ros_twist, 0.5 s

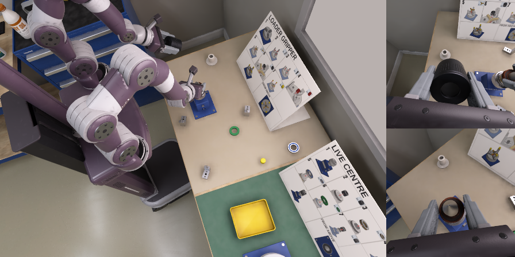R 409 -8 184, 50 47 -72, 69 -73 0, 48. L 403 169 274, 66 -4 -75, -22 -96 -14, 58. Base. Camera 242 -560 1085, 6 39 -92, 87 -48 -15

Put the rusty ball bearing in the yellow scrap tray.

right_twist: {linear: {x: 0.000, y: -0.002, z: 0.050}, angular: {x: 0.00, y: 0.00, z: 0.00}}
right_gripper: {position: 0.036}
left_twist: {linear: {x: 0.001, y: 0.000, z: 0.000}, angular: {x: 0.00, y: 0.00, z: 0.00}}
left_gripper: {position: 0.048}
cmd_vel: {linear: {x: 0.000, y: 0.000}, angular: {z: 0.000}}
